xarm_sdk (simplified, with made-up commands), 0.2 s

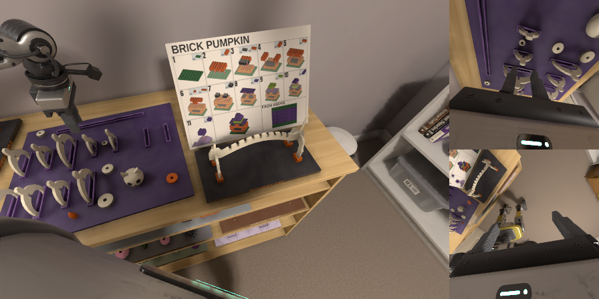R 316 -250 554, 0 0 -100, 0 -100 0, 110. L 353 507 127, -9 14 -99, -81 -58 0, 28. Base. Head 17 53. Camera 111 21 507, 58 17 -80, 29 -96 0
right.set_servo_cartesian([315.7, -250.3, 553.5, -180.0, 0.0, 0.0])
right.set_gripper_position(850)
left.set_servo_cartesian([352.9, 506.9, 127.4, -179.8, 9.5, -54.4])
left.set_gripper_position(218)
base.move(0.0, 0.0, 0.0)
head.move(16.7, 53.1)

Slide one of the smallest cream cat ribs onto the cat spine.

right.set_servo_cartesian([316.1, -250.5, 553.3, -180.0, 0.0, 0.0])
left.set_servo_cartesian([352.4, 514.8, 111.8, -179.7, 9.7, -54.4])
base.move(0.2, -0.2, 0.0)
